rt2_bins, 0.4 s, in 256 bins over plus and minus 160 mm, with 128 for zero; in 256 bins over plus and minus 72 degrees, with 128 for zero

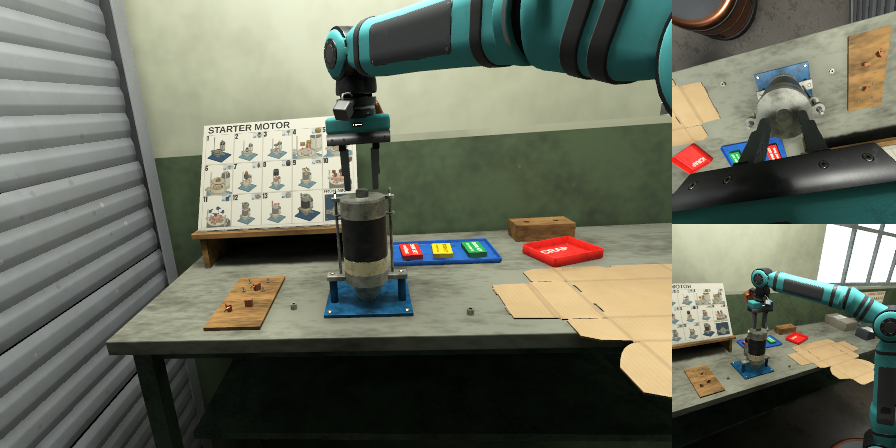R 725 38 249, 0 0 -100, 46 89 0, 40. Camera 61 352 385, 90 -35 -28, -38 -92 -8

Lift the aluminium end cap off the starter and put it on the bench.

0 128 128 120 128 128 128 162
